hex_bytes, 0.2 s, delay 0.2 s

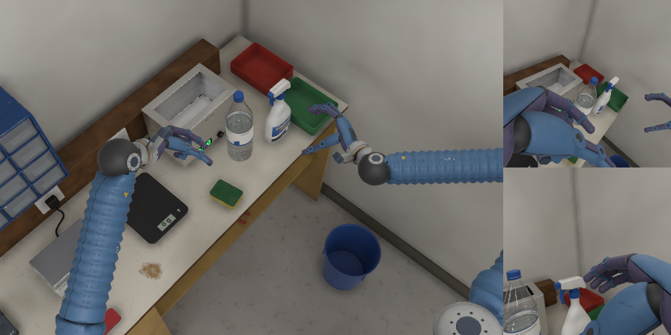R 172 1173 811, -76 54 36, 18 -36 92, 110, tips 15 -21 141, 23 104 143, 6 104 142, -10 105 137. L -108 1010 634, 82 58 2, 22 -28 -93, 28, tips 16 -10 144, 15 -70 142, 6 -35 80, -8 -32 71. Camera 2272, 0 86 51, 100 -1 0

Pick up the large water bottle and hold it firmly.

7DD75996E6EC8EB90F0DA8008008008008008008008008008008008007DE72882974891C8A1C85800800800800800800800800800800800800
